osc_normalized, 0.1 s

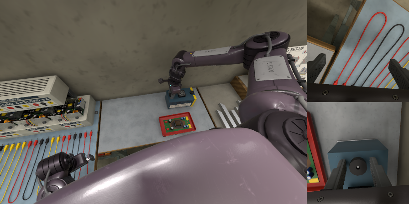R 488 -320 118, 1 4 -100, 97 -23 0, 40. L 278 289 132, 10 15 -98, -18 97 13, 110. Base. Camera 118 -28 750, 49 -21 -85, -39 -92 0

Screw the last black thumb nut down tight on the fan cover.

[0.000, 0.000, 0.000, 0.000, 0.000, 0.000, 0.27, 0.000, 0.000, 0.000, 0.000, 0.000, 0.000, -1.00, 0.000, 0.000, 0.000]
